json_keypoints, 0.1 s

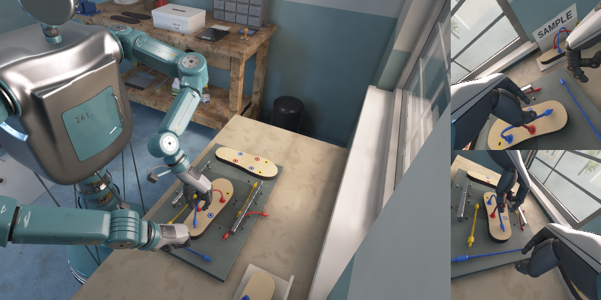R 548 -172 96, -11 11 -99, 71 70 0, 9, tips 15 30 124, 16 64 125, 6 43 74. L 538 -33 110, 3 -11 -99, -96 -26 0, 10, tips 15 -29 124, 16 -64 126, 6 -44 75. Base. Camera 841 -498 817, -32 68 -65, 89 45 3
{"right": {"points": [560.7, -185.6, 214.3, 537.4, -182.7, 95.7, 558.3, -162.2, 95.8], "thumb": [14.9, 29.5, 124.0], "index": [15.6, 64.0, 125.4], "middle": [5.8, 43.5, 73.9]}, "left": {"points": [534.0, -20.1, 229.4, 523.9, -37.2, 110.1, 552.4, -29.4, 110.3], "thumb": [15.2, -29.5, 124.3], "index": [15.6, -64.2, 125.5], "middle": [5.8, -43.9, 74.6]}, "base": [0.0, 0.0, 0.000]}

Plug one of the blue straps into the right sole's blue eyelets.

{"right": {"points": [559.9, -185.8, 214.3, 536.6, -183.0, 95.7, 557.2, -162.5, 95.7], "thumb": [14.8, 29.6, 123.9], "index": [15.5, 63.7, 125.3], "middle": [5.7, 43.5, 74.0]}, "left": {"points": [534.0, -20.3, 225.9, 523.6, -37.7, 106.7, 553.0, -29.7, 106.8], "thumb": [15.1, -29.6, 124.7], "index": [15.5, -64.2, 125.5], "middle": [5.7, -43.7, 74.6]}, "base": [0.0, -0.1, 0.000]}
